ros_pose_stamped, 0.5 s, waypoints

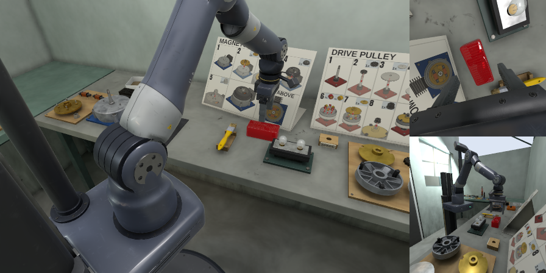R 582 -21 104, -1 -1 -100, -98 -22 1, 77. Base. Camera -113 -366 585, 58 54 -61, 65 -76 -5
pose: {position: {x: 0.5815, y: -0.0206, z: 0.1037}, orientation: {x: 0.780, y: -0.626, z: 0.000, w: 0.005}}
gripper: {position: 0.0773}
base: {forward: 0.0000, left: 0.0000, turn_left: 0.000}

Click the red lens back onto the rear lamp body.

pose: {position: {x: 0.5819, y: -0.0182, z: 0.0822}, orientation: {x: 0.802, y: -0.598, z: -0.003, w: 0.002}}
base: {forward: -0.0001, left: -0.0001, turn_left: 0.000}
